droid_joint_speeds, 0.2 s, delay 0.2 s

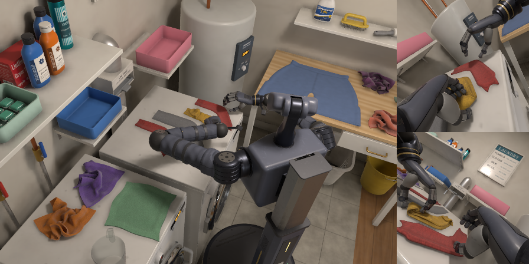R joints 41 38 -44 85 123 -37 -70, 615 -82 909, 32 65 -70, 31 62 72, 41, tips 15 19 124, 21 76 125, 4 75 125, -13 76 122, -28 77 109. L joints 79 36 -102 124 17 -73 90, 512 47 872, 29 -7 -95, -93 23 -30, 35, tips 15 -22 124, 21 -73 125, 4 -72 126, -13 -73 122, -28 -75 109. Torso joints 641. Base. Camera -680 726 2224, 63 -31 -71, -39 -92 6

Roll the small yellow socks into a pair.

[0.00, 0.00, 0.00, 0.01, 0.00, 0.00, 0.00, 0.57, 0.000, 0.000, 0.000, 0.000, 0.000, 0.000, 0.000, 0.000, 0.000, 0.000, 0.000, 0.000, 0.000, 0.000, 0.000, -0.08, 0.00, -0.03, 0.01, -0.27, -0.02, 0.08, 0.76, 0.007, -0.050, -0.011, 0.000, 0.019, -0.005, 0.000, 0.013, -0.005, 0.000, 0.011, 0.000, 0.000, 0.010, 0.000, 0.000, 0.000, 0.000, 0.00]
